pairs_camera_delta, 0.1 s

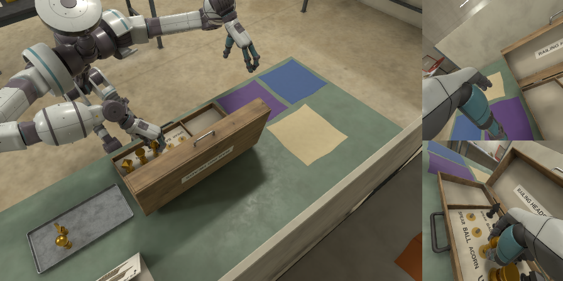R -245 25 1230, 6 63 77, 98 12 -18, 18, tips 21 35 153, 31 74 155, 6 74 155. L 117 -339 1198, 4 61 79, -74 -52 43, 119, tips 22 14 152, 30 -130 154, 6 -130 154. Base. Camera 1056, -4 -61 -79

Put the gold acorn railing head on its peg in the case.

R: position x=+0 y=+4 z=+4 rotation rx=+0.0 ry=+0.0 rz=+0.1 grip=-15 thumb thumb_x=+2 thumb_y=+13 thumb_z=-3 index index_x=-1 index_y=-10 index_z=-3 middle middle_x=+0 middle_y=-5 middle_z=-2 | L: position x=+0 y=+0 z=+0 | base forward=+0 left=+0 turn_left=+0.0
